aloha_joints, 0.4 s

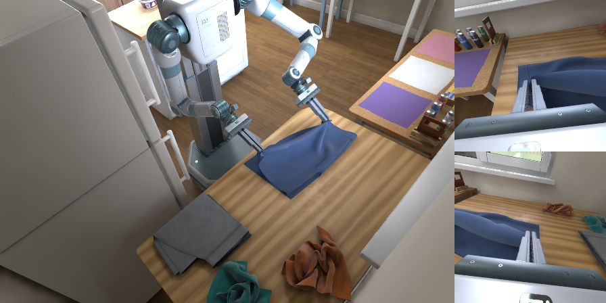R joints -13 -2 -7 131 -9 -51 5, 555 -195 896, 92 0 -38, 0 -100 0, 4. L joints 41 40 -76 117 -6 -76 80, 643 175 857, 82 0 -57, 0 -100 0, 10. Torso joints 774. Base. Camera 1140 -783 1882, -53 37 -76, 69 72 -12
[0.710, 0.691, -1.321, 2.045, -0.103, -1.320, 1.404, 0.08, -0.231, -0.029, -0.118, 2.295, -0.153, -0.892, 0.084, 0.03, 0.774, 0.000, 0.000, 0.000]

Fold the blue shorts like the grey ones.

[0.581, 0.684, -1.354, 1.984, -0.441, -1.244, 1.537, 0.04, -0.423, -0.044, -0.091, 2.136, -0.206, -0.382, 0.133, 0.05, 0.774, 0.000, 0.000, 0.000]
